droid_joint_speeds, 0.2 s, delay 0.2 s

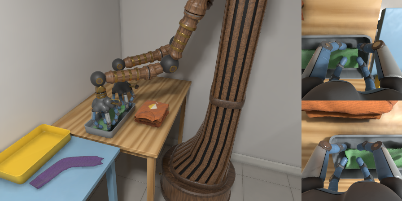R joints -57 33 23 50 -9 -85 -6, 527 242 855, -10 0 -100, 71 70 -7, 51, tips 0 -36 179, 36 0 179, 0 35 179, -35 0 179. L joints -25 18 67 83 -20 -95 -87, 524 480 855, -10 0 -100, -70 71 7, 52, tips 0 36 179, 36 0 179, 0 -36 179, -36 0 179. Torso joints 620. Base. Camera -57 1404 1580, 28 -84 -47, -94 -33 2

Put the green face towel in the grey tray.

[-0.06, -0.09, -0.02, 0.32, 0.01, -0.20, 0.02, 0.73, 0.000, -0.007, 0.000, 0.007, 0.000, 0.000, 0.000, 0.007, 0.000, -0.011, 0.000, 0.000, -0.06, -0.05, 0.01, 0.21, 0.09, -0.14, -0.01, 0.73, 0.000, 0.010, 0.000, 0.005, 0.000, 0.000, 0.000, -0.007, 0.000, -0.011, 0.000, 0.000, 0.000, 0.000, 0.000, 0.00]
